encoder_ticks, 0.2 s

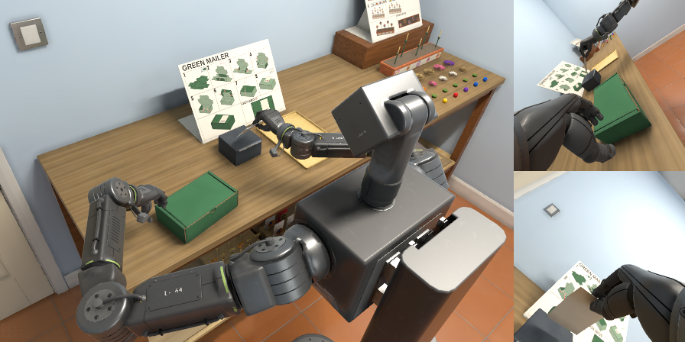R joints 49 50 -66 109 -25 -53 89, 636 -190 989, 79 1 -62, 62 1 79, 0, tips 12 34 104, 20 42 105, 5 43 104, -8 34 48, -18 34 44. L joints 54 63 -55 96 105 -60 -46, 521 246 935, 5 -13 -99, -40 91 -14, 41, tips 12 -12 104, 18 -66 105, 3 -66 105, -10 -67 102, -23 -69 92. Torso joints 709. Base. Camera -204 517 1770, 56 -48 -67, -61 -79 5
2610,2614,1295,3293,1761,1442,3062,0,12,34,104,20,42,105,5,43,104,-8,34,48,-18,34,44,2661,2761,1425,3140,3244,1368,1526,41,12,-12,104,18,-66,105,3,-66,105,-10,-67,102,-23,-69,92,709,0,0,2048

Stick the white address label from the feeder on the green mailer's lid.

2612,2580,1276,3316,1741,1404,3054,0,15,48,99,18,33,102,5,38,101,-8,34,48,-18,34,44,2661,2761,1425,3140,3244,1368,1525,41,13,-12,104,18,-66,105,3,-66,105,-10,-67,102,-23,-70,92,709,0,0,2048
